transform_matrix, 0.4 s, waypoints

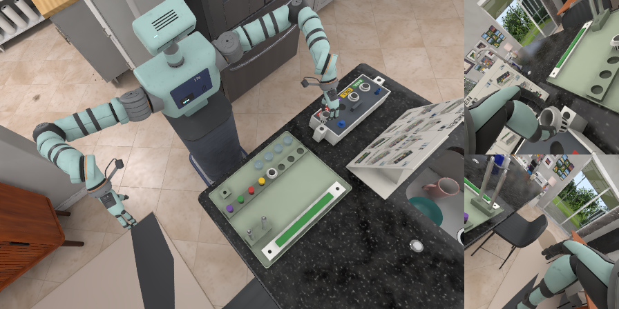R 415 -439 1190, 0 0 -100, 98 -18 0, 81, tips 13 -10 103, 18 89 104, 3 90 105. L 522 366 1077, 0 -1 -100, -98 20 0, 28, tips 12 -18 105, 20 -59 106, 5 -57 105. Base. Camera 795 -179 1904, -41 15 -90, 59 80 -13
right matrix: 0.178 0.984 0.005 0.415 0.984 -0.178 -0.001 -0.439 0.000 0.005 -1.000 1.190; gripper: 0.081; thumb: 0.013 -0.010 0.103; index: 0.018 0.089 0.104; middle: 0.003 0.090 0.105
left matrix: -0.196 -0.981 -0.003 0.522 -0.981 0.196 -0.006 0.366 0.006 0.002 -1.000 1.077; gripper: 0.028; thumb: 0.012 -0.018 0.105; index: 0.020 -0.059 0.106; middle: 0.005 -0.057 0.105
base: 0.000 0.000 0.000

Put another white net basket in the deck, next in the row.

right matrix: 0.164 0.986 0.006 0.415 0.987 -0.164 -0.001 -0.439 0.000 0.006 -1.000 1.190
left matrix: -0.155 -0.988 -0.003 0.513 -0.988 0.155 0.005 0.463 -0.004 0.004 -1.000 1.083; gripper: 0.013; thumb: 0.015 -0.031 0.102; index: 0.019 -0.052 0.104; middle: 0.005 -0.053 0.104
base: 0.001 0.000 -0.001
